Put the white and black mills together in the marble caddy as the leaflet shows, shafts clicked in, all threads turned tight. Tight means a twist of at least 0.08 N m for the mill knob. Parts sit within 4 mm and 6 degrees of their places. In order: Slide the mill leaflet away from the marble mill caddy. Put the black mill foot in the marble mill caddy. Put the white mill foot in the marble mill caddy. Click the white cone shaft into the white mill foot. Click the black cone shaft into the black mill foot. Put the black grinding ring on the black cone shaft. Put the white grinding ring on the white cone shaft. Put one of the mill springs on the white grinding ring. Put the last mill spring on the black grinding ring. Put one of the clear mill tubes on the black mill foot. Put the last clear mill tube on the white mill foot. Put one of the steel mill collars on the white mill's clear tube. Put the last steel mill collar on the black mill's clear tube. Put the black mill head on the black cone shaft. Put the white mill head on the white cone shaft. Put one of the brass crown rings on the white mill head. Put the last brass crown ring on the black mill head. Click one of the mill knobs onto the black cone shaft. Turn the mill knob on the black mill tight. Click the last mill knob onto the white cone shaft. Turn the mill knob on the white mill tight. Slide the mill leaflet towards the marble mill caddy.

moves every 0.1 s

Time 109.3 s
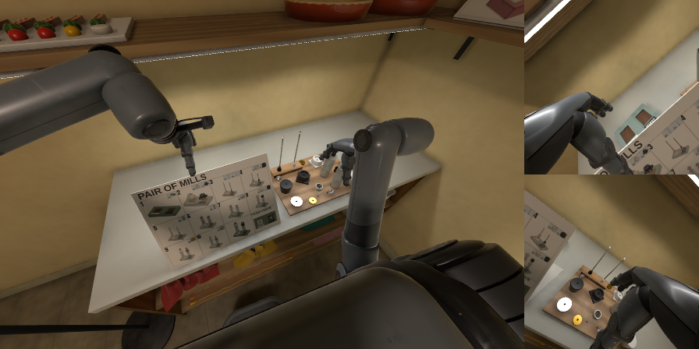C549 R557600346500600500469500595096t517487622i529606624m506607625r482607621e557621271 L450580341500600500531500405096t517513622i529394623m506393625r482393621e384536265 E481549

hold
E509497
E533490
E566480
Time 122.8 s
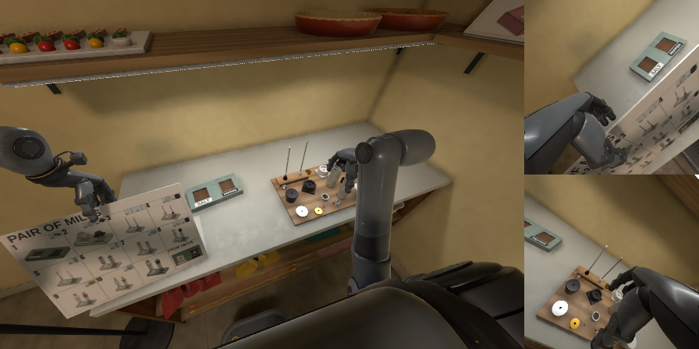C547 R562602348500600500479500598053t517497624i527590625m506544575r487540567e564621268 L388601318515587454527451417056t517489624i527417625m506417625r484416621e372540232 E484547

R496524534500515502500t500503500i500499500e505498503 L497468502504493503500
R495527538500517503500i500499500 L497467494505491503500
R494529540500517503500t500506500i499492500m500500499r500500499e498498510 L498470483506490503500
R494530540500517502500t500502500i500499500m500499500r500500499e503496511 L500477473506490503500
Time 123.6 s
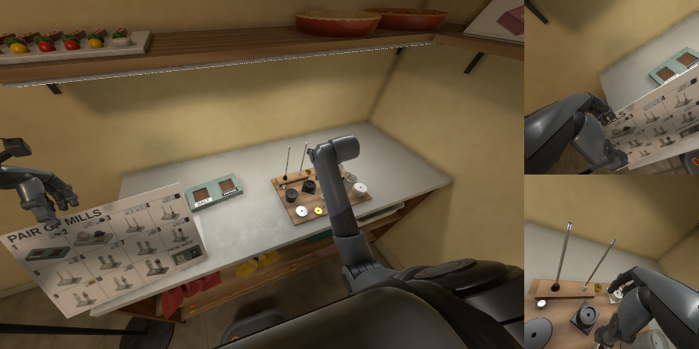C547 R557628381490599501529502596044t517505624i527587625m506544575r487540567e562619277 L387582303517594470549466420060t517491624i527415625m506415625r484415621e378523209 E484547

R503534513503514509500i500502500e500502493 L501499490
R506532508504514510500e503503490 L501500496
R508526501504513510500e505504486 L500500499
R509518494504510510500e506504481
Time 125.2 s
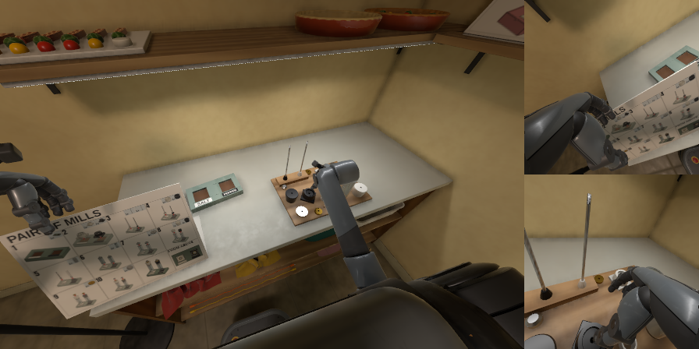C547 R559644378468594512548505587046t517504624i527589625m506544575r487540567e568620264 L388581300517594470549466420060t517491624i527415625m506415625r484415621e379521206 E484547

R496502478500491501500
R497504479500491500500
R498506486500493500500
R498507493500496500500
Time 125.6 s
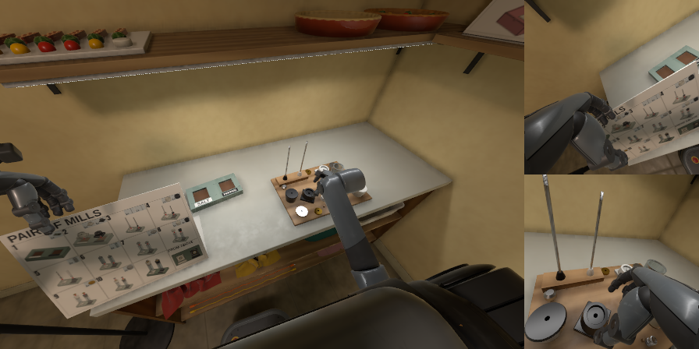C547 R558645371467594509539505592046t517504624i527589625m506544575r487540567e570621257 L387581300517594470549466420060t517491624i527415625m506415625r484415621e379521207 E484547

R498504498
hold
hold
hold
R498506501t500503500i500497500
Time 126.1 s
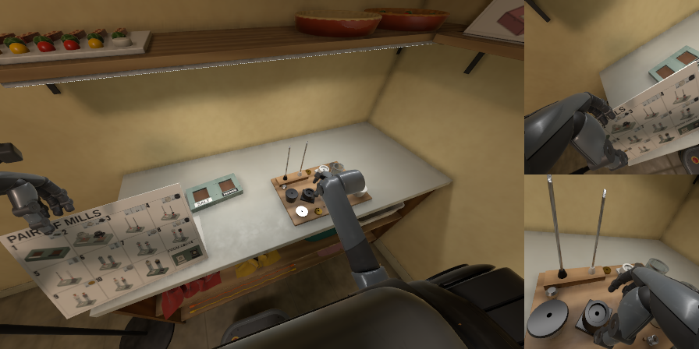C547 R558646370467594508538505592046t517504624i527589625m506544575r487540567e570621256 L388581300517594470549466420060t517491624i527415625m506415625r484415621e379521207 E484547

R496513502
R495516502t500500499i500501500
R495515502t500502500i500496500m500500499r500500499
R495513501t499500500i500499500m500500499
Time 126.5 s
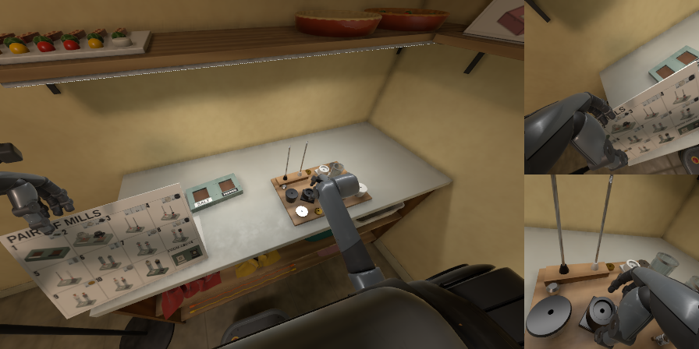C547 R556653371467594508538505592043t517506623i527587625m506544575r487540567e569621256 L387581300517594470549466420060t517491624i527415625m506415625r484415621e379521207 E484547

R495511501t500502500i500498500
R497507500t500507500i499495500m500500498r500500498
Rt500503500i499496500m500500501r500500501
R501501500t500503500i500496500m500500501r500500501
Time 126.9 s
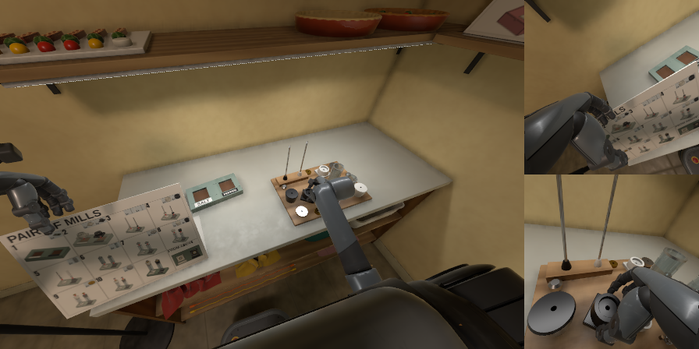C547 R554656371467594508538505592036t517510624i527581625m506544574r487540566e568621256 L387581300517594470549466420060t517491624i527415625m506415625r484415621e379521207 E484547

Rt500502500i500495500
hold
Rt500503500i500495500
Rt500501500i500498500
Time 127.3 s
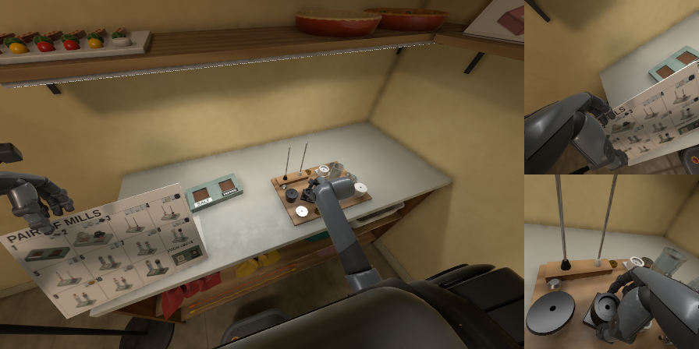C547 R554656372467594509538505592033t517512624i526577625m506544575r487540567e568621256 L387581300517594470549466420060t517491624i527415625m506415625r484415621e379521207 E484547

Rt500506500i499493499m500500499r500500499
R500498500t500511499i499489498m500500497r500500497
R499492500t501513499i499487498
R498484500500499500500t502515498i499486497m500500497r500500497
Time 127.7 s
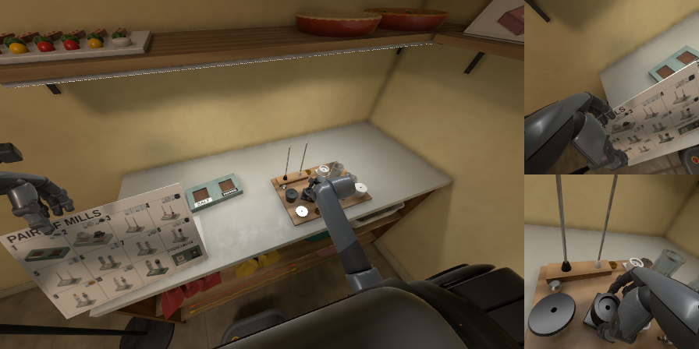C547 R554654371467594508538505593030t516513624i526575625m506544572r487540564e568621256 L387581300517594470549466420060t517491624i527415625m506415625r484415621e379521207 E484547

R490476501500497500500m500500497r500500497
R480472503500494500500m500500497r500500497
R467474505500489500500m500500497r500500497
R457479506500485500500
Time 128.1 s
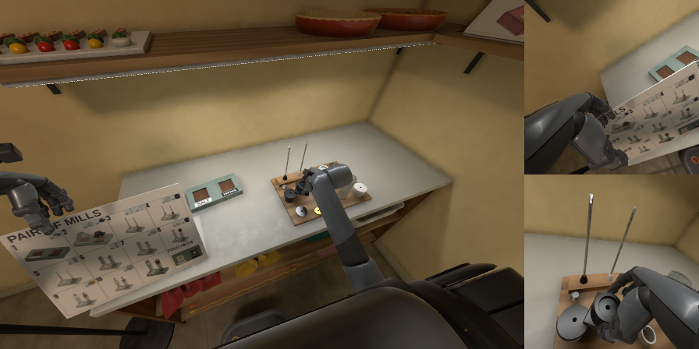C547 R543643373466594504526505597030t516513623i526575625m506544568r487540560e568621261 L387581300517594470549466420060t517491624i527415625m506415625r484415621e379521207 E484547

R451485508500485500500m500500497r500501497
R448491509500486499500
R447497510500487499500m500500497r500501498e490497525
R448502510500488499500
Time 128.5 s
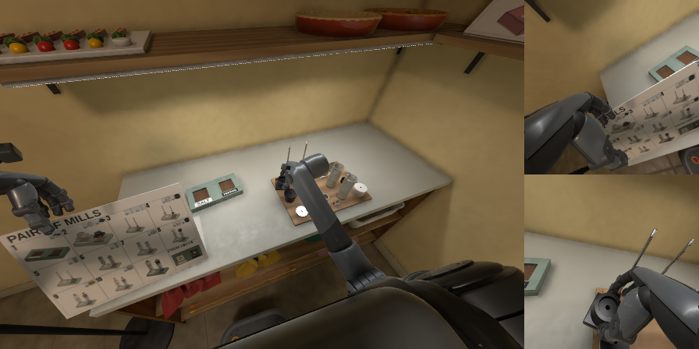C547 R520640377468595497505505600030t516513623i526575625m506544565r487541557e564620271 L388581300517594470549466420060t517491624i527415625m506415625r484415621e379521207 E484547

R449504510500489500500
R449505510500489500500m500501499r500501499
R449505510500488500500
R448504509500488501500e487490527
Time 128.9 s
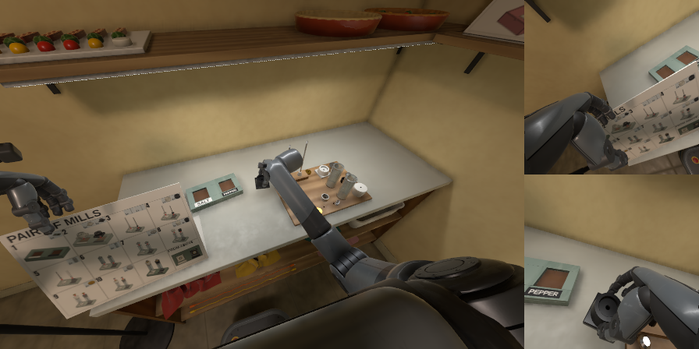C547 R497642381469595491487506599031t516513623i526575625m506545564r486542557e556617282 L388581300517594470550466420060t517491624i527415625m506415625r484415621e379521207 E484547

R448502508500487501500e491487529
R449502508500487501500e485486528
R448502508500487502500e483483529
R449503508500488502500e483480529
